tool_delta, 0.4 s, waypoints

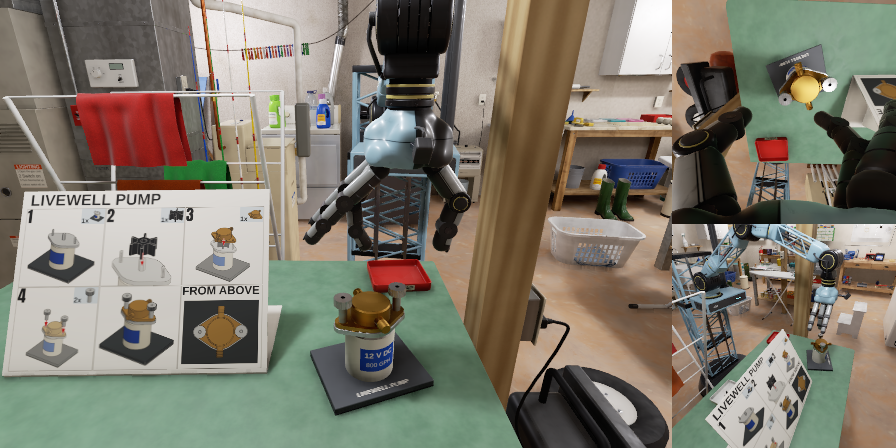R 92 207 487, 0 100 -1, -100 0 5, 86, tips 0 -56 176, 30 125 156, 0 53 178, -30 125 156. Base. Camera 1316, 0 36 93, 100 1 0

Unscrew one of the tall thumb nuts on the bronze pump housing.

R500501511500500456468t500516500i500500500m500481500r500500500 B500500500
